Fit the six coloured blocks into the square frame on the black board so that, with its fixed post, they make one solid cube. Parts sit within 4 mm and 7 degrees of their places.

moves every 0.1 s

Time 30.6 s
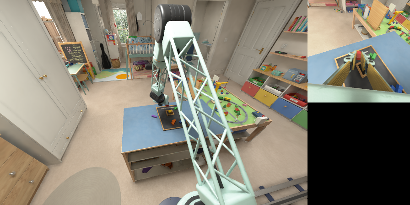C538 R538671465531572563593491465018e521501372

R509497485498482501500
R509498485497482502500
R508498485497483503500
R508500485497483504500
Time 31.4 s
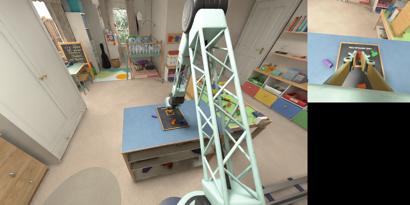C538 R544672452496577564599497511018e547493369

R507511490496490503500
R504513495497493502500
R502512499498497501500
R501507501
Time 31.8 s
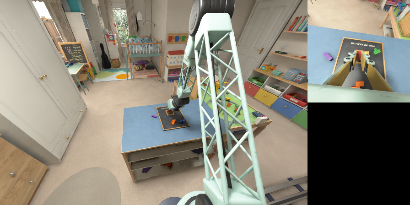C538 R546678449488579560598500519018e555495371

R501502500
hold
hold
hold
R500501500
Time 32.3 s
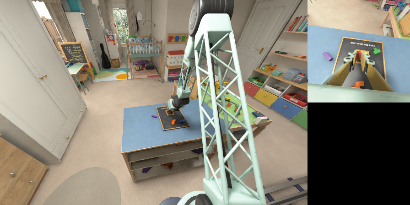C538 R546678450489579560598500519018e555496372

R500504500
R500505500
R500505500
R500505500
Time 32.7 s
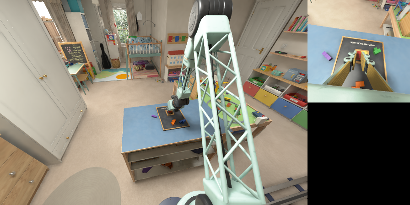C538 R546679450489579560598500519018e555497373

R500506500
R500506500
R501505499
R501505500
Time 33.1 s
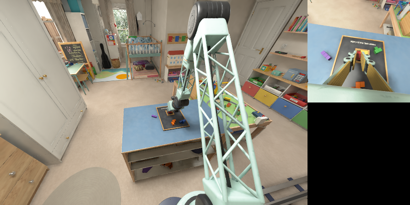C538 R546682449489579560598500519018e555499374

R500505500
R499505500
R500505500
R501505500
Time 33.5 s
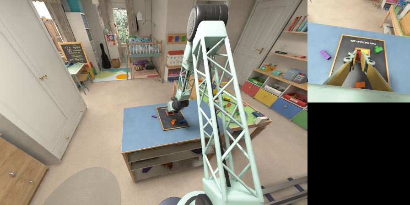C538 R546684450489579560598500519018e555501376

R501505501
R500505501
R500506501
R501505501
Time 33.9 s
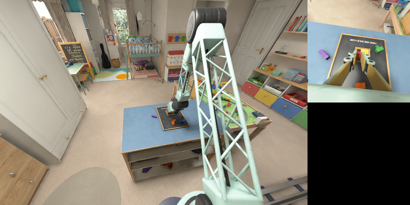C538 R546686450489579560598500519018e555503377

R501504500
R500505500
R500506500
hold
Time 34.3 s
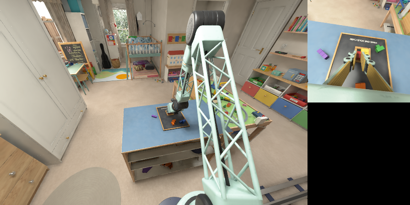C538 R546688450489579560598500519018e555505379

hold
R500500500
hold
hold
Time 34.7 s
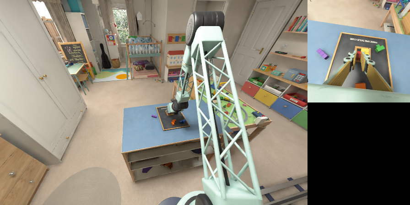C538 R546688450489579560598500519018e555505379

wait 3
R500500500500500500510
R500500500500500500509
hold
hold
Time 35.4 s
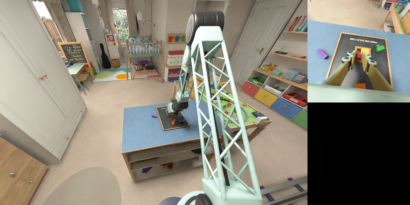C538 R546688450489579560598500519027e555505379

hold
hold
R501494496
R502489492
R502487490
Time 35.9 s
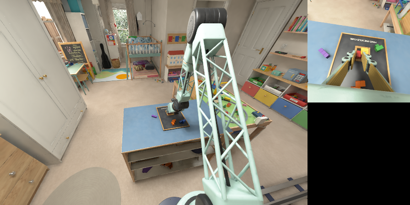C538 R547685448489579560598500519027e556503378

R501491493
hold
R500499499
R500500500
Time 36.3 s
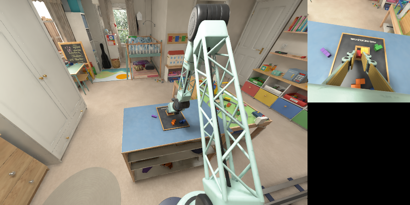C538 R547684446489579560598500519027e556501375

hold
hold
hold
R509498493499499500527
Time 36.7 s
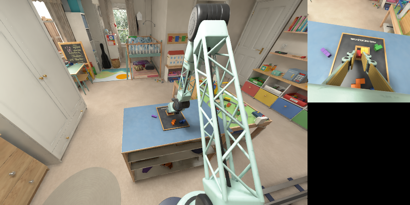C538 R547684446489579560598500519027e556500375

R519495485498498500500
R529492476497496501500
R534490472497493501500
R538490469496490500500
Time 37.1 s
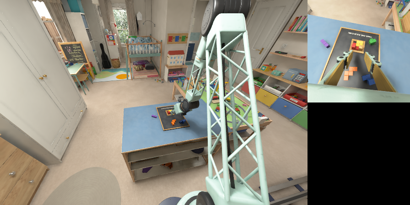C538 R559680436484581556597501526054e567496371

R539490468496489500500
R539492468496487499500
R539494468496486499500
R536498472496485498500
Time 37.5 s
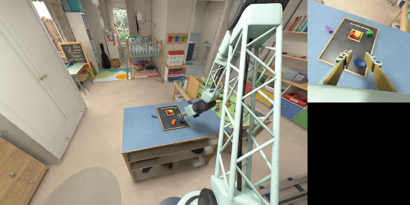C538 R573677424477583550591500541054e587490362

R530502477496486498500
R520509486496488498500
R512513494497491498500
R504514501
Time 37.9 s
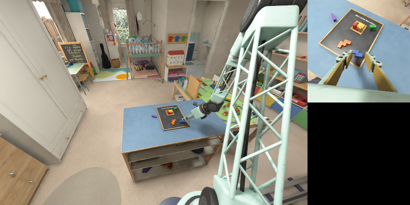C538 R583681418471586542582500557054e598492359

R499510502499499499500
R498505502499500499500
hold
hold
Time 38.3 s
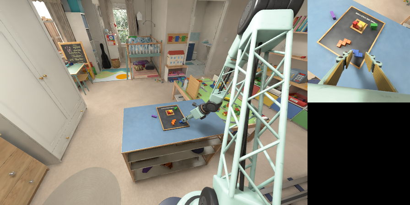C538 R583682419471587541582500557054e598494361

hold
R498505503
R496510505
R496512506
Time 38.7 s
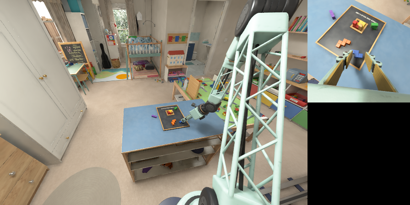C538 R582685419471587541582500557054e597496363

R497509505
R498507503
R498505502
R500502500
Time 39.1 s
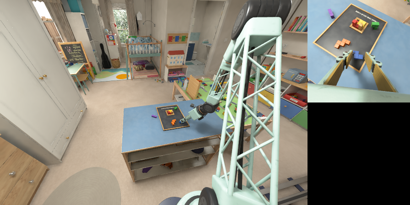C538 R581688421471587541582500558054e597498366

R500500500
hold
R500500500
R500500500500500500460
R500500500500500500460
R500500500500500500460
hold
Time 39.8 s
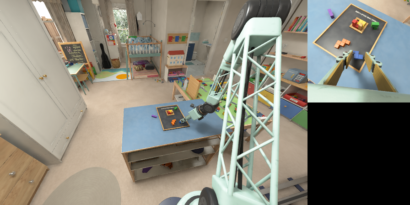C538 R581688421471587541582500557054e597499366

hold
R500500500500500500460
R500500500500500500461
hold
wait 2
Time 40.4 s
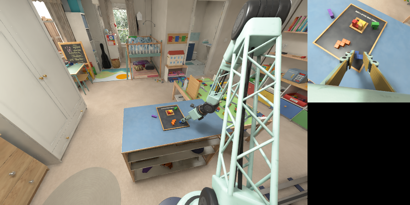C538 R581688421471587541582500557037e597499366

R499488501501500500500
R497475504502501499500
R489466512502504498500
R480467523502507498500
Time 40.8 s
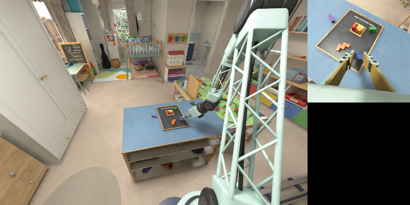C538 R579679423473586544583498555037e592492361

R472473532502510498500
R469479535502513498500
R467487538501514500500
R467492538501514501500
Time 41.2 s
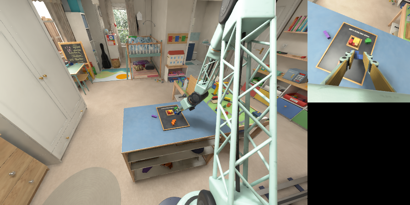C538 R567670438483586548592496540037e574485360

R469499537501514502500
R471506533500513502500
R478513525500510502500
R485517517500507502500
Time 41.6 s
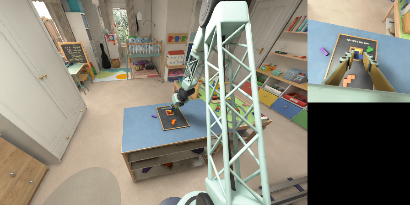C538 R555672451490587549597499523037e561489365

R494515508
R499512502500501501500
R501506500
hold
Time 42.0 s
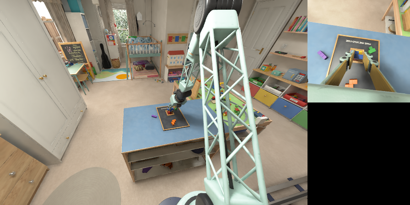C538 R553677453490587549598500519037e559494369

hold
hold
R500502500
R500503499500500499500
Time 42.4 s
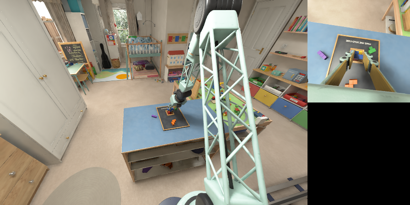C538 R553677453490587549598500519037e559494370

R501505500
R501505500
R500505500
R500504499
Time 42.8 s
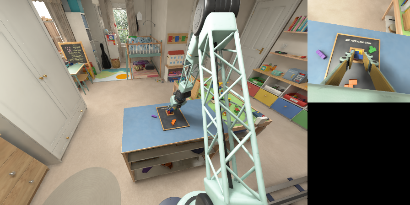C538 R553679453491587549598499520037e559495371

R500505500
R500505499
R500505499
R500505499
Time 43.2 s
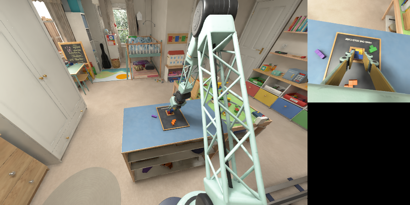C538 R553681453491587549598499520037e559497372

R500505499
R500505500
R501503500
R500502500
